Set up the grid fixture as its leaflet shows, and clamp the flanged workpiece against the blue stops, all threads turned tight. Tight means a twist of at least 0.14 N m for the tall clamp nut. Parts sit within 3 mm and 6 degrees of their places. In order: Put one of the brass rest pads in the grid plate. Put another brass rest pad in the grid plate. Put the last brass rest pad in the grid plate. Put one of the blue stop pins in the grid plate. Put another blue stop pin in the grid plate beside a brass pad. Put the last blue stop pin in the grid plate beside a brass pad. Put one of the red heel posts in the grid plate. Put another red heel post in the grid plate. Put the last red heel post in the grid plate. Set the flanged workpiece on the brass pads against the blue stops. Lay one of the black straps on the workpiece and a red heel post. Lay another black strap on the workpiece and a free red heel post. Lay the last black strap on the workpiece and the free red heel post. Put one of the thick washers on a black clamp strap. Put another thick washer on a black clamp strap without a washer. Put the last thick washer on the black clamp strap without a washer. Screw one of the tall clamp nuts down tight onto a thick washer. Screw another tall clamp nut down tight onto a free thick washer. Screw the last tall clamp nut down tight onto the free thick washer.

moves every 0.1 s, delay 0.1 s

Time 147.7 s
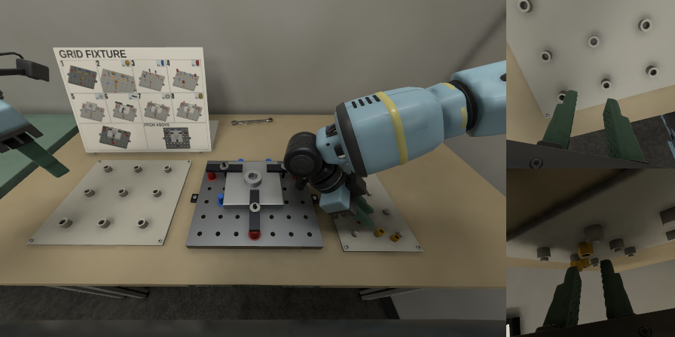C548 R566585296574559468540500592022e586512293 L408557306500600500587500450029e361528251 E500548

R499492500506502512500e520486487
R498499500509502518500
R498500501510503521500
R498500501511504521500
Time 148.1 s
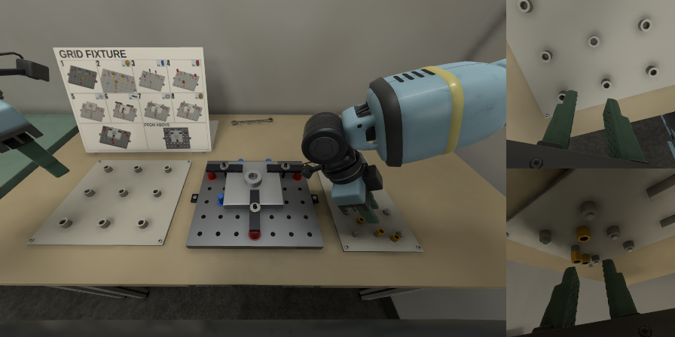C548 R565582296560575473542499591026e595507288 L408557306500600500587500450029e361528251 E500548

R497500501511503522500
R496500501511503522500e545514474
R497499502511503522500e545520472
R497500502511504522500
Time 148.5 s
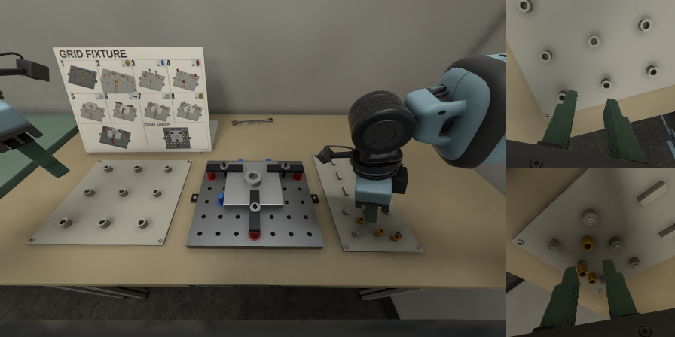C548 R564581296532594485547498588026e613509277 L408557306500600500587500450029e361528251 E500548

R496500502511504522500
R497502501509503518500
R499505500506501511500
R500506500503500506500
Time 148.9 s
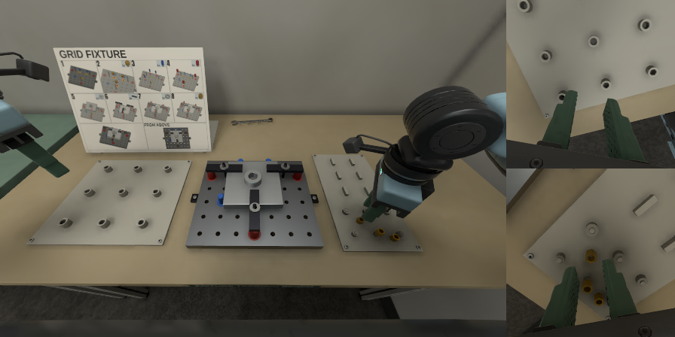C548 R563582297503600498551500586026e628517264 L408557306500600500587500450029e361528251 E500548

hold
hold
hold
R500507499500513500495
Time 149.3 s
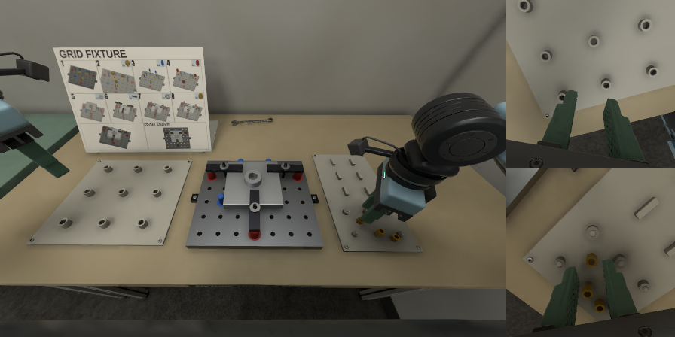C548 R563583297500600500551500586026e631519261 L408557306500600500587500450029e361528251 E500548

R501514499500526500500e501502500
R502517499500526500500e499501501
R501515500500519500500e499503502
R500513500500510500500
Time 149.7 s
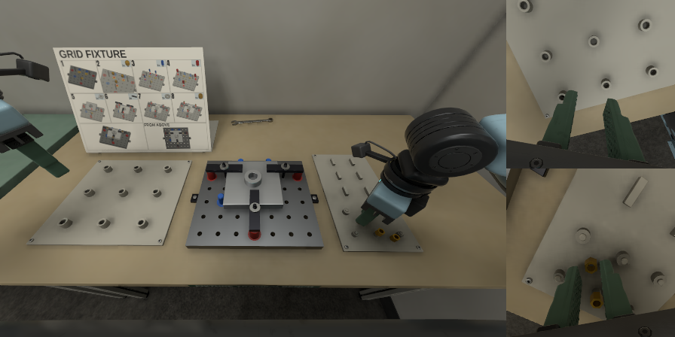C548 R564589297500600500575500566021e631520262 L408557306500600500587500450029e361528251 E500548

R500511500
hold
R500502500
R500500500500500500500
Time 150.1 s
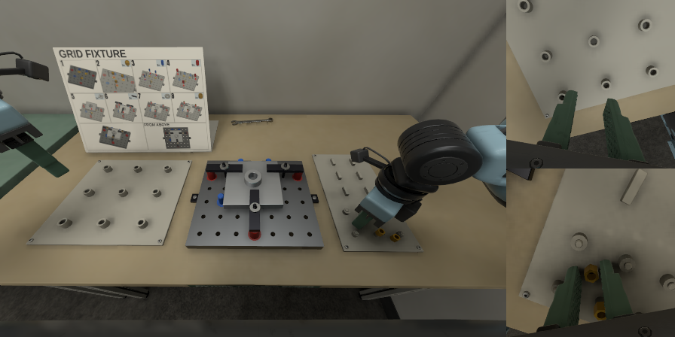C548 R564592297500600500579500562021e631521263 L408557306500600500587500450029e361528251 E500548

hold
R500500500500500500479
hold
hold
hold
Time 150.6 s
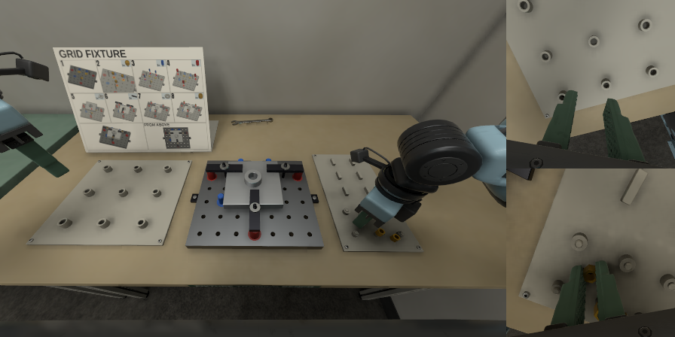C548 R563592296500600500579500562012e631521263 L408557306500600500587500450029e361528251 E500548

R500498500
R500490500500498500500
R500480500500495500500
R500468500500488500500
R499461501500481500500e499493497
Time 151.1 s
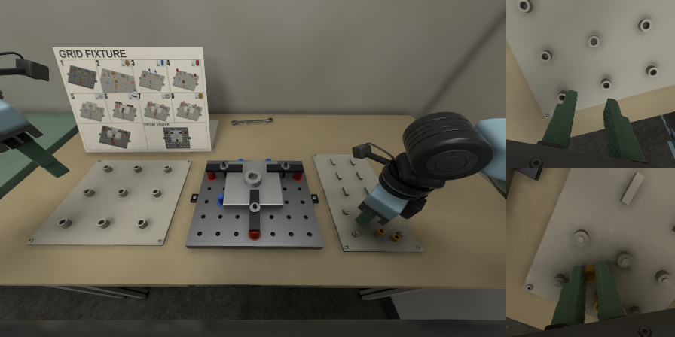C548 R563588296500600500576500564012e631520262 L408557306500600500587500450029e361528251 E500548

R493462503499474500500e495492504
R485468506499469500500
R473480511500463500500
R463492515500458500500
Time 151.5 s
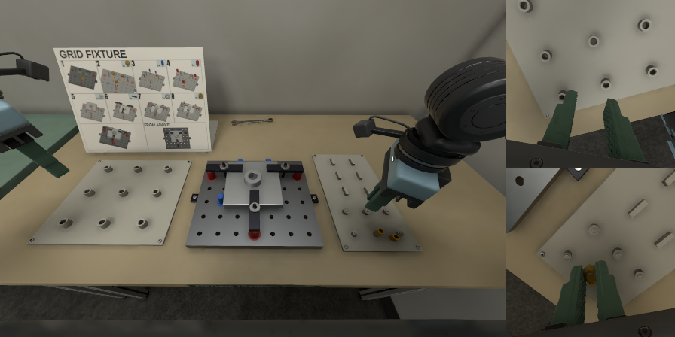C548 R560572298500600500548500588012e629516263 L408557306500600500587500450029e361528251 E500548

R458499517500456500500e465492535
R456500517500455501500e463494533
R456500517501455501500e464498530
R456500517501455501500e461501529
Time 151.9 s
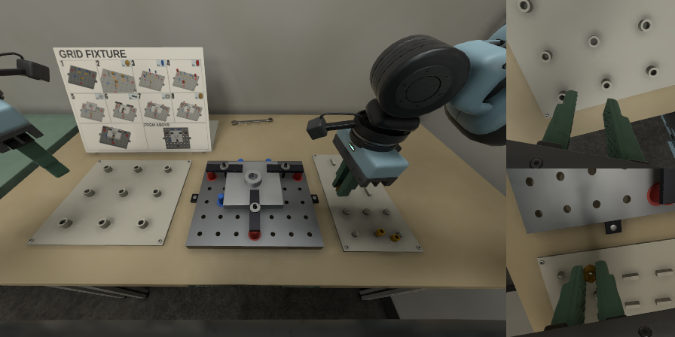C548 R541570306500600499477501597012e611513281 L408557306500600500587500450029e361528251 E500548

R456501517500455501500e459503527
R455500517500455501500e459505524
R456500517501455501500e459506521
R456500517501455501500e458508519
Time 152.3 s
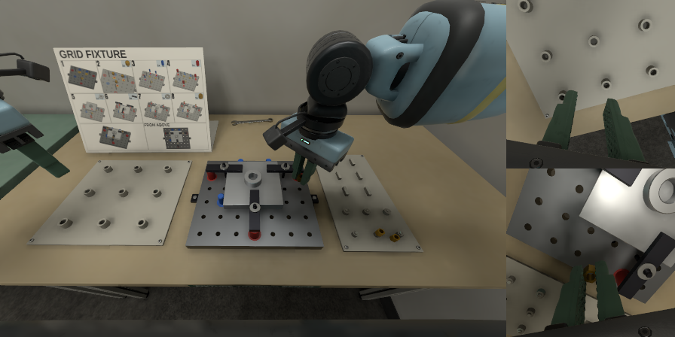C548 R524570312500600499427501568012e597514289 L408557306500600500587500450029e361528251 E500548

R456500517500455501500e456507516
R455501517500454501500e455507513
R455500518501454501500e455507510
R456500518501455501500e455508507
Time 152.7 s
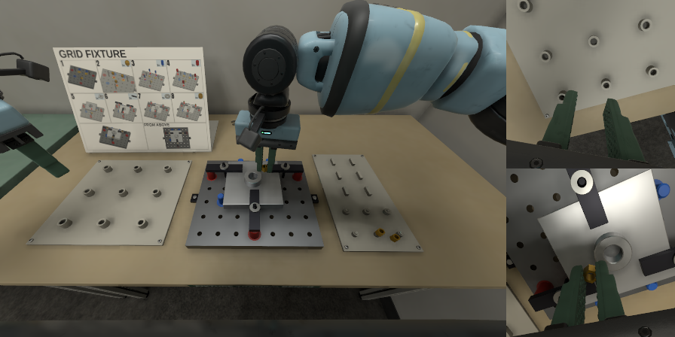C548 R505570319500600499400500507012e578517296 L408557306500600500587500450029e361528251 E500548

R457501517501455501500e453510505
R461502516501456501500e457510502
R471506512501463500500e467509500
R482509508501473500500e478508500
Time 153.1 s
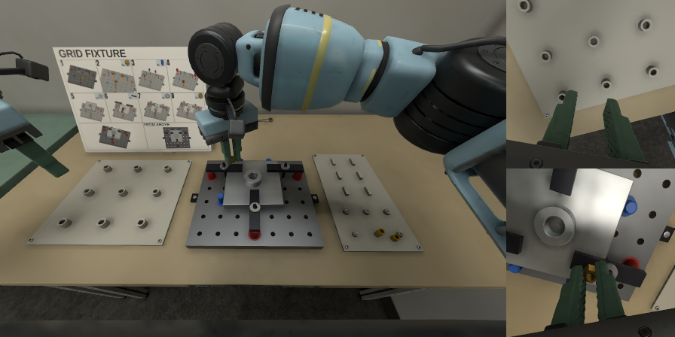C548 R485571327500600499421500438012e555522299 L409557306500600500587500450029e361528251 E500548

R492507504500485501500e491504500
R498503501e499500500
Re502500500
hold
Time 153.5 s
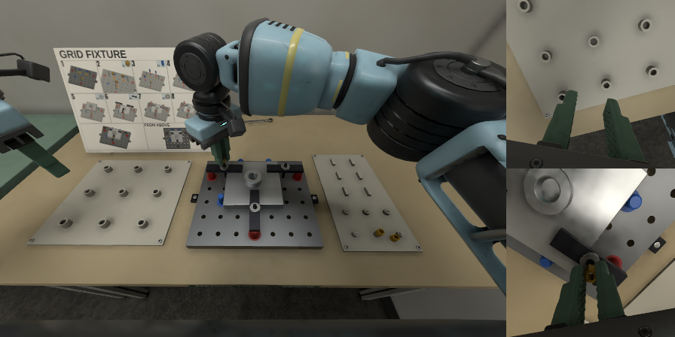C548 R481574329500600499434499425012e552523299 L408557306500600500587500450029e361528251 E500548

hold
R501502500
R501506500
R501507500
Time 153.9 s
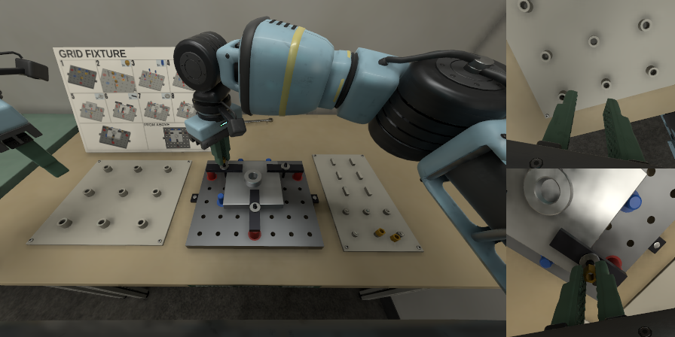C548 R482573328500600500434499425012e553523299 L408557306500600500587500450029e361528251 E500548

R500507500
hold
hold
hold
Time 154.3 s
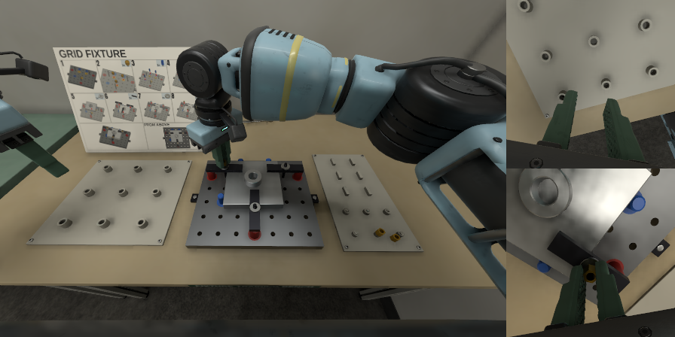C548 R482576328500600500434500425012e553524299 L408557306500600500587500450029e361528251 E500548

hold
R500501500500522499500
R500501500500545499500e499496499
R500501500500554499500
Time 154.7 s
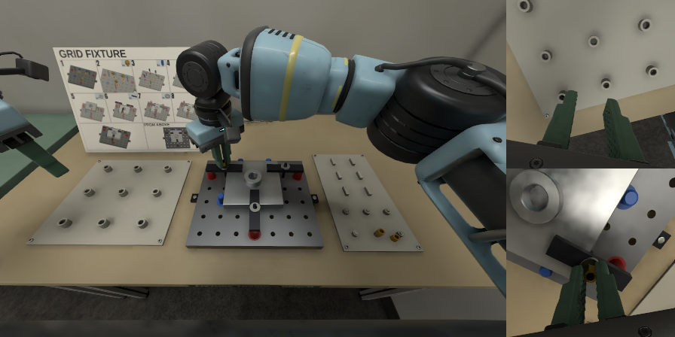C548 R482576328500600500419500441012e553524299 L408557306500600500587500450029e361528251 E500548

R501501500500554499500
R501501500500554500500e501494499
R500501500500554499500
R500501500500555499500
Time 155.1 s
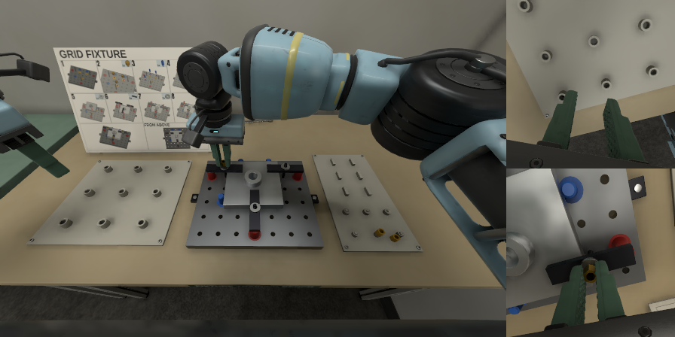C548 R482576328499600500402499517012e553522299 L408557306500600500587500450029e361528251 E500548

R500501500500554499500e500494498
R501501500500554500500
R501502500500554499500e499493498
R501502500499554499500
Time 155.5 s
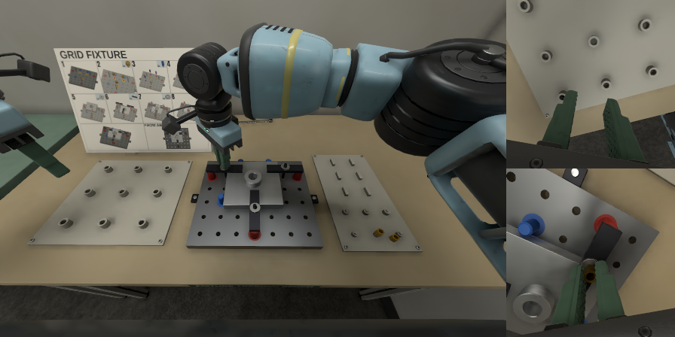C548 R482576329499600500445499583012e553520298 L409557306500600500587500450029e361528251 E500548

R501502500499554499500e497493498
R501502500500555499500
R501502500500554499500
R501502500499554499500e498492497
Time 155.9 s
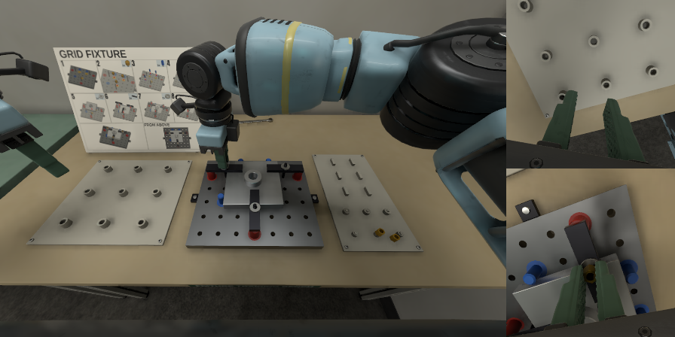C548 R482576329500600500522500598012e552517297 L408557306500600500587500450029e361528251 E500548

R501502500500555499500
R501502500500554499500
R501502500499554499500e497493497
R501502500499554499500
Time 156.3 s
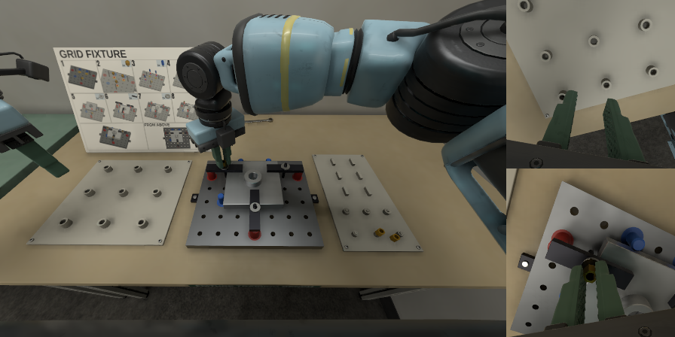C548 R482576329500600500586500552012e552514296 L408557306500600500587500450029e361528251 E500548

R501502500500554499500
R501502500500554499500e496490496
R501502500500554499500
R501502500500554499500e495490495
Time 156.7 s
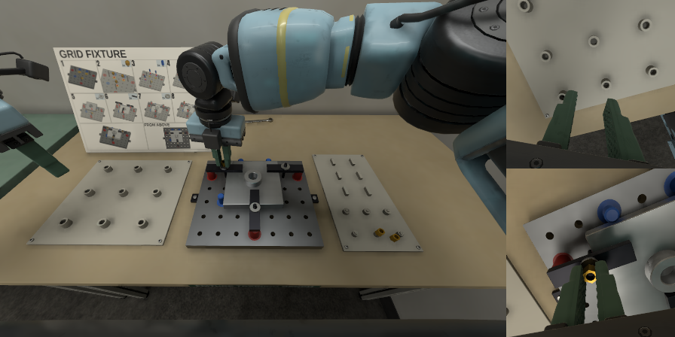C548 R482576329499600500597501474012e550510295 L409557306500600500587500450029e361528251 E500548

R501502500500554499500
R501502500500554499500e494489494
R501502500499554499500
R501502500499554499500
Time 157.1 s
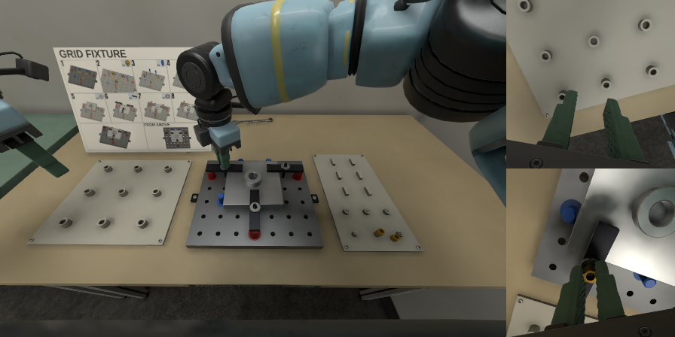C548 R482576329499600500548501412012e548505293 L408557306500600500587500450029e361528251 E500548

R501502500500551499500e491489493
R501502500500532499500
hold
hold
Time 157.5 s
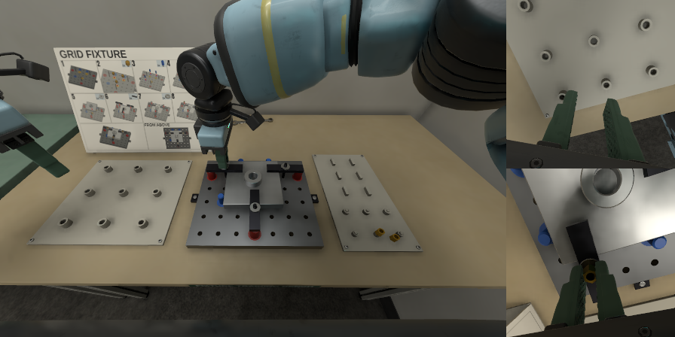C548 R482576329499600500491500400012e546501290 L409557306500600500587500450029e361528251 E500548

R501502500500500499500
hold
hold
R501502500500499499510
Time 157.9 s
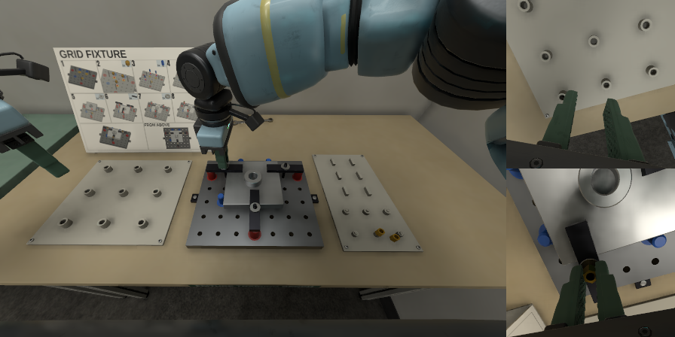C548 R482576328499600500490500400012e546501290 L408557306500600500587500450029e361528251 E500548

R501502500500499499508
hold
hold
R500500500500496500500
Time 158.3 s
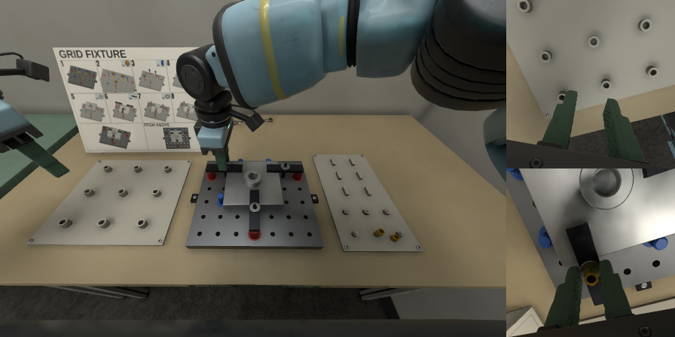C548 R482577328500600500491500400020e545501290 L408557306500600500587500450029e361528251 E500548

R500500500500478501500
R500499500499458501500
R500499500500448500500e506510506
R500500500500445500500
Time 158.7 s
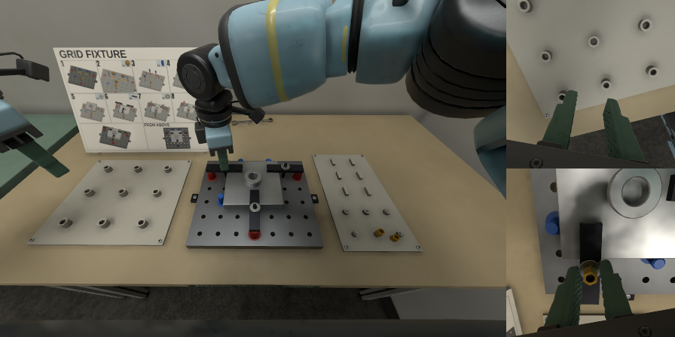C548 R482576328500600500532500405020e547504292 L408557306500600500587500450029e361528251 E500548

R500500500500445500500e506510505
R500500500500446500500
R500500500500446501500e504508504
R500500500499446501500
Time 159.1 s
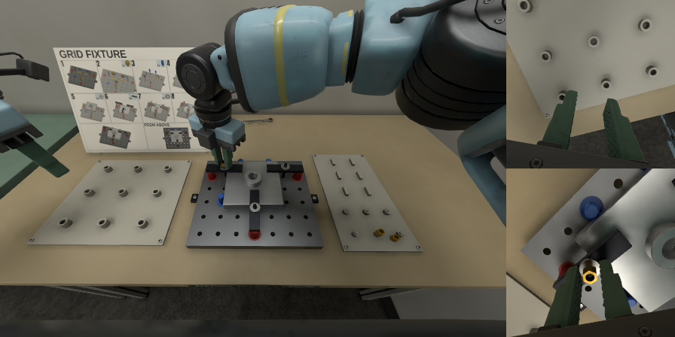C548 R482576328500600500591500459020e549508294 L408557306500600500587500450029e361528251 E500548

R500499500500447500500
R500500500500447500500e503508503
R500500500500446500500
R500500500500446500500e502506502
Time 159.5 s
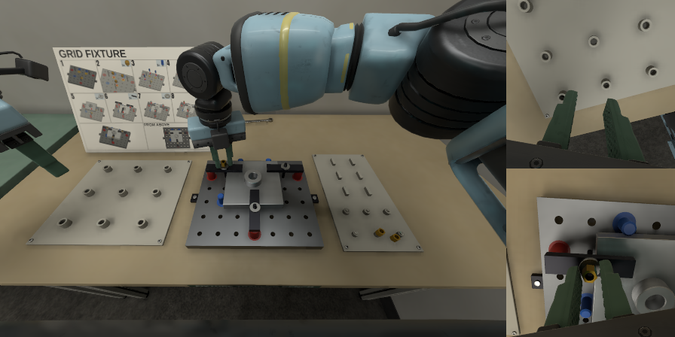C548 R482576328500600500593500537020e551512296 L408557306500600500587500450029e361528251 E500548

R500500500500446501500
R500500500500446500500
R500500500500446500500e502507502
R499500500500446500500
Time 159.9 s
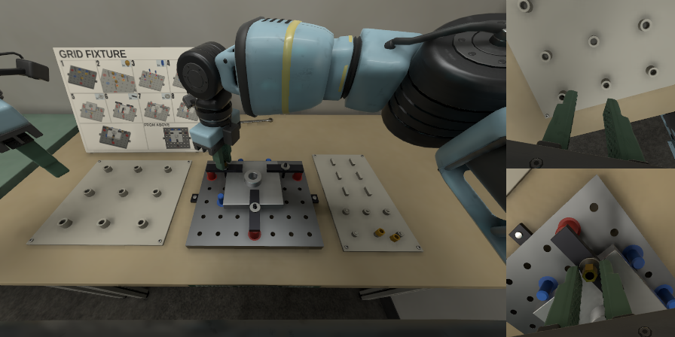C548 R482576328500600500538500592020e552516297 L408557306500600500587500450029e361528251 E500548

R500500500500446500500e501507502
R500500500500446501500
R500500500500445501500e500505502
R500500500500446500500
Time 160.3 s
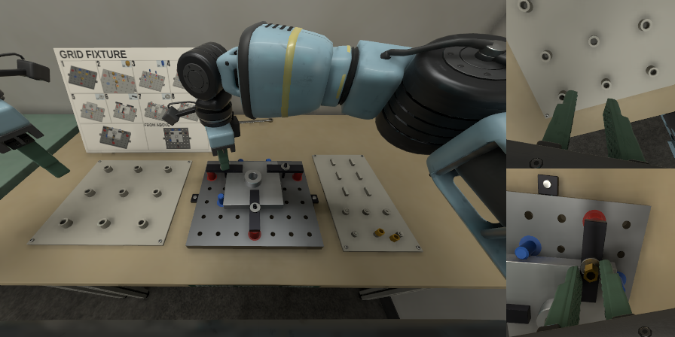C548 R482576328500600500460500592020e553519298 L408557306500600500587500450029e361528251 E500548

R500500500500446500500
R500500500500446500500e500505501
R500500500500446501500
R499499500500446501500e500504501
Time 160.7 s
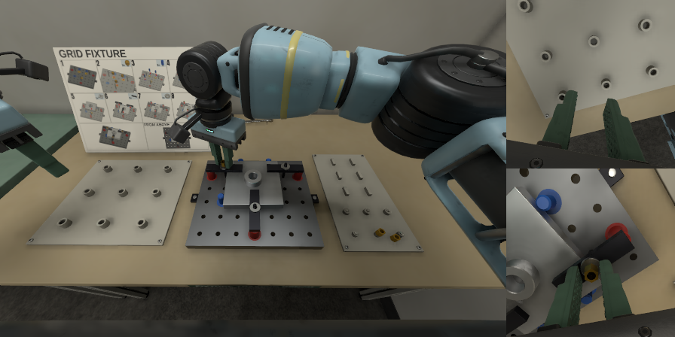C548 R482576328500600500406500535020e553521298 L408557306500600500587500450029e361528251 E500548

R500499500500446500500
R500500500500450500500e501503500
R500501500500468500500
hold
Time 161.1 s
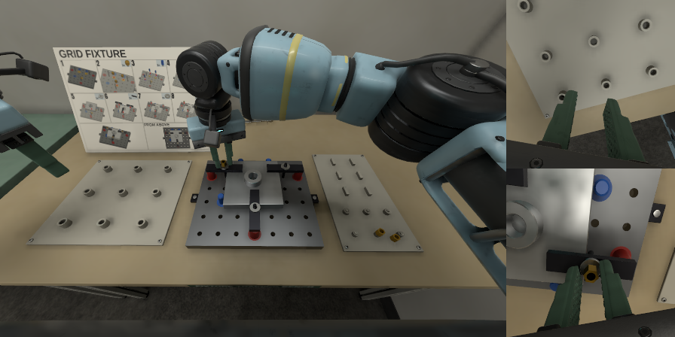C548 R482576328500600500408500462020e553523299 L408557306500600500587500450029e361528251 E500548

hold
hold
R500500500500500500480
hold
hold
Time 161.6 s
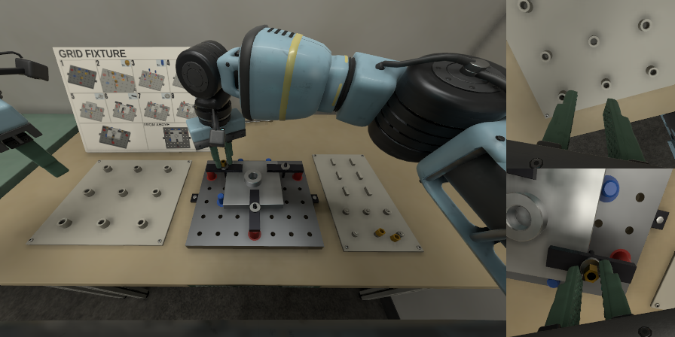C548 R482576328500600500409500458013e553523299 L408557306500600500587500450029e361528251 E500548

hold
R500500500500512500500
R500500500500533500500
R500500500500549500500e500494499
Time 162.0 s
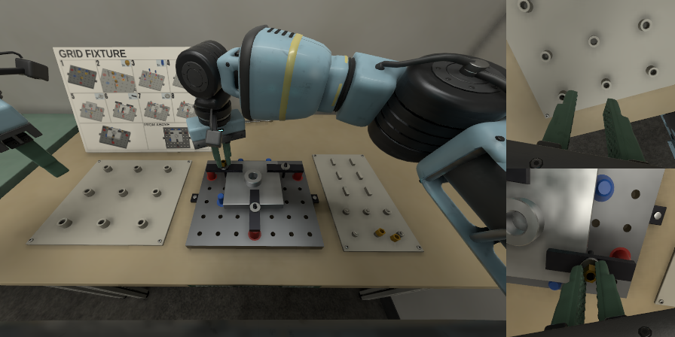C548 R482576328500600500404500470012e553523299 L408557306500600500587500450029e361528251 E500548

R500500500500553500500
R501500500500554499500
R501500500500554499500e498494499
R501500500500554499500
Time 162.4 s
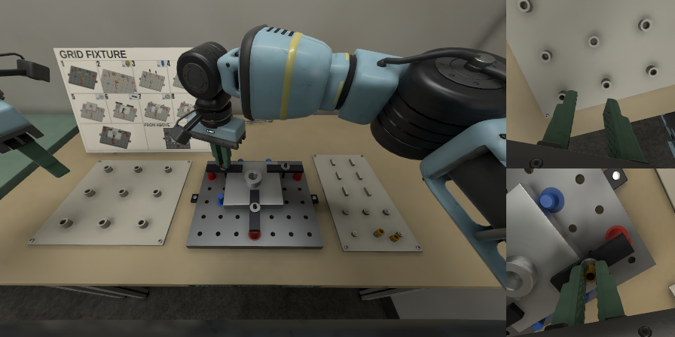C548 R482576328500600500412500547012e553522299 L408557306500600500587500450029e361528251 E500548

R501500500500554499500e499493498
R501500500500555499500
R501500500500554499500e497492498
R501500500499554499500
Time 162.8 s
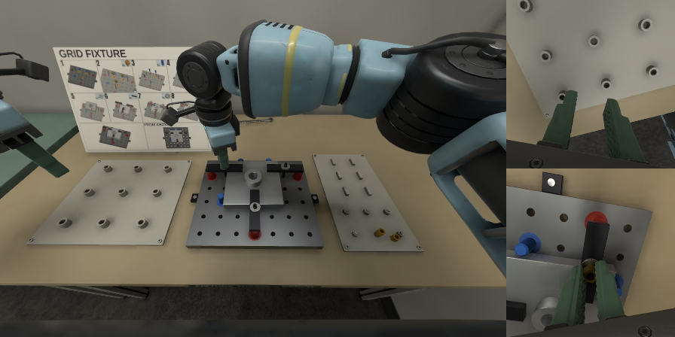C548 R482576328499600500473500596012e553519298 L408557306500600500587500450029e361528251 E500548

R501500500499554499500e497493498
R501500500500554499500
R501500500500554499500e498491497
R501500500499554499500
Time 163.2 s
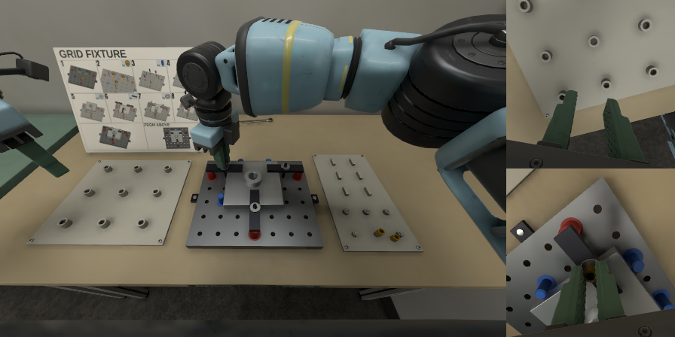C548 R482576328499600500559500581012e552515297 L409557306500600500587500450029e361528251 E500548

R501500500499554499500e497492497
R501500500500554499500
R501500500500554499500e497490496
R501500500500554499500
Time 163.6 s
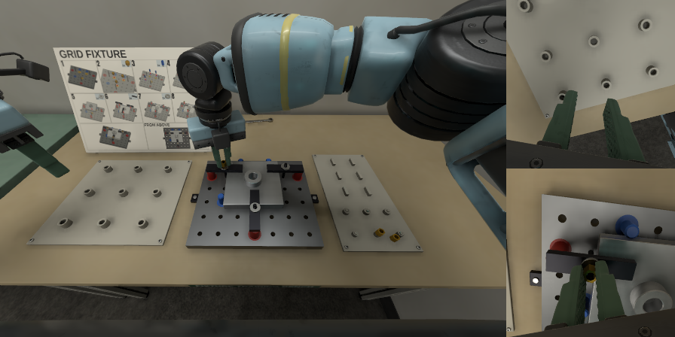C548 R482576329500600500597500523012e551513296 L409557306500600500587500450029e361528251 E500548

R501500500500554499500e496489495
R501500500500554499500
R501501500500554499500e495490495
R501501500500554499500
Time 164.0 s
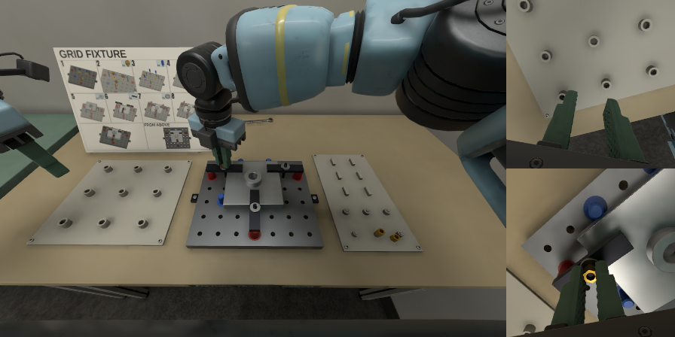C548 R482576329499600500579501438012e549508294 L408557306500600500587500450029e361528251 E500548

R501501500500554499500e494489494
R501501500500554499500
R501501500500554499500e493489493
R501501500499543499500
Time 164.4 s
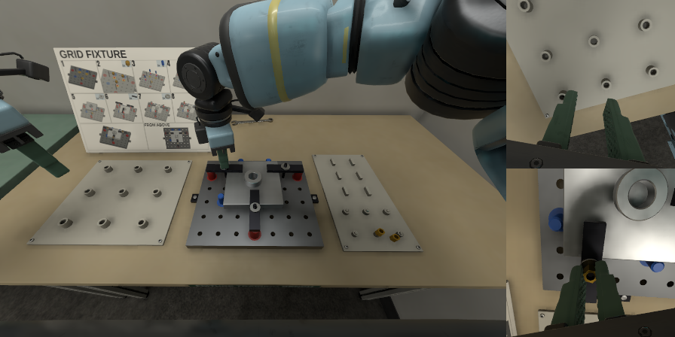C548 R482576329499600500520500402012e548504292 L408557306500600500587500450029e361528251 E500548

R501501500499521499500
hold
hold
R501501500500500499510
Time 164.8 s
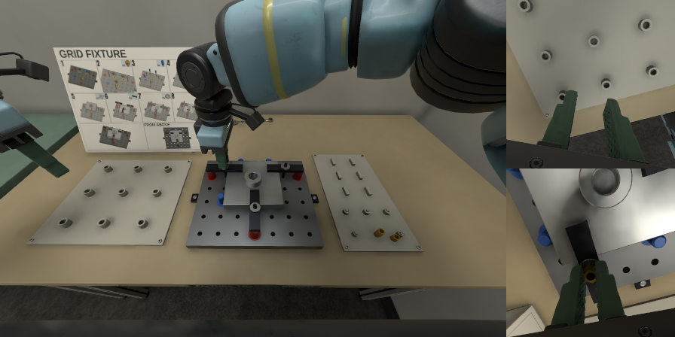C548 R482576328500600500491500400012e546502291 L408557306500600500587500450029e361528251 E500548

R501501500500500500508
R501500500500499500500
hold
R499500500500496500500
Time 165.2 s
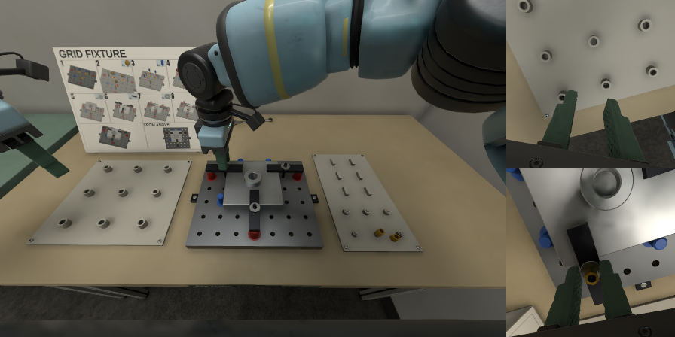C548 R482576328500600500491500400020e546502291 L408557306500600500587500450029e361528251 E500548

R499500500500478500500
R500500500500458500500e504507504
R500500500500448500500
R500500500500445500500e505510506
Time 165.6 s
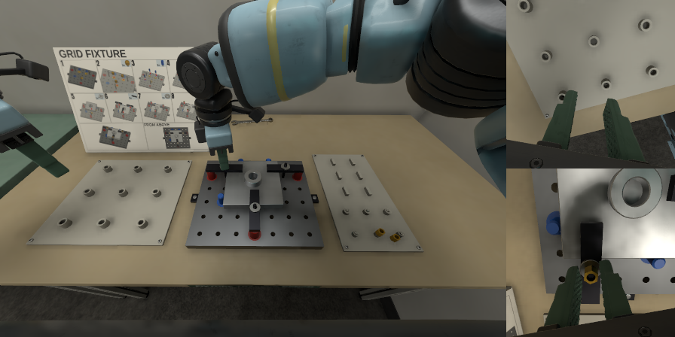C548 R482576328500600500532500405020e547504292 L408557306500600500587500450029e361528251 E500548

R500500500500445501500
R500500500499446501500e505510505
R500501500500447500500
R500500500500446500500e502509504
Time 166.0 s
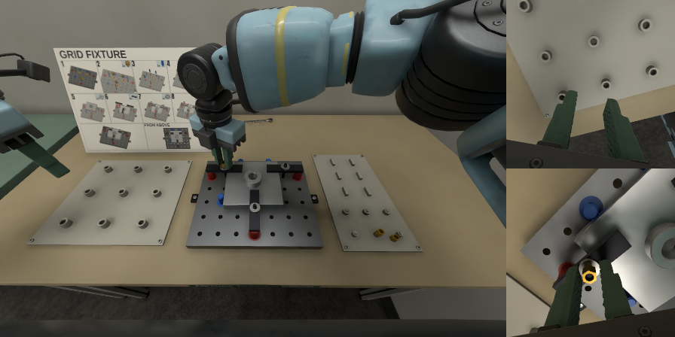C548 R482576329500600500591500458020e550509294 L408557306500600500587500450029e361528251 E500548

R500500500500446500500
R500500500500446501500e503509504
R500500500500445501500
R500500500500446500500e501506502
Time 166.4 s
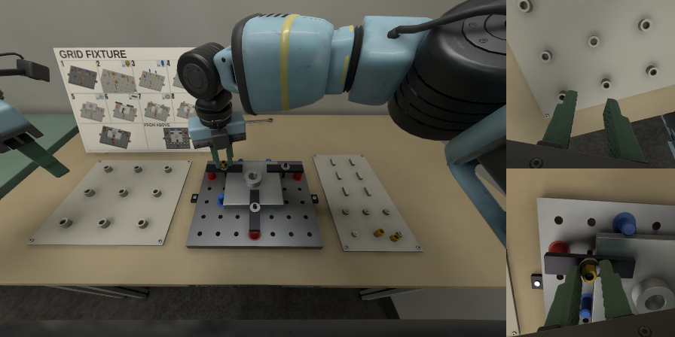C548 R482576328500600500589500546020e552514296 L408557306500600500587500450029e361528251 E500548

R499500500500447500500
R499500499500446500500
R500500500500446500500e503508502
R501500500500446500500
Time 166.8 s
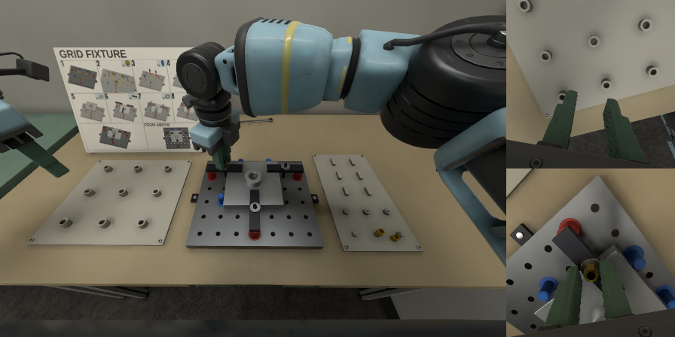C548 R482576328500600500538500592020e552516297 L408557306500600500587500450029e361528251 E500548

R500500500500446501500e501505502
R500500500500446501500
R500500500500446500500
R500500500500446500500e500505501
